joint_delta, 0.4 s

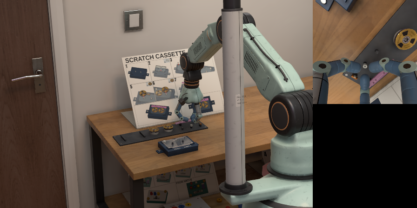R joints -8 50 71 -1 51 -8, 597 95 40, 1 1 -100, 96 29 1, 17, tips 0 -16 132, 14 8 133, -14 8 133. Torso joints 268. Camera -1219 729 879, 90 -24 -37, -27 -96 -2

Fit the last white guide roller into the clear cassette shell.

R507513486494496493501t500500500i499500500m501500500
